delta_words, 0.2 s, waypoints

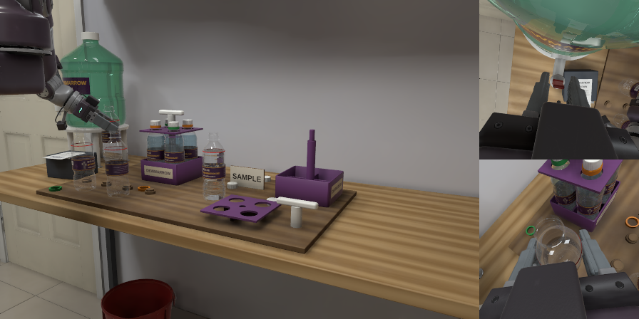R -402 144 1220, 78 58 22, 24 5 -97, 60. L -635 33 1357, 18 93 32, 88 0 -48, 30. Base. Camera 315, 0 20 98, 100 0 0

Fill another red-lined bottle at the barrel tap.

R left 52 up 20 away 15 tipaway 1 ccw 14 close 3 L right 0 B500500500
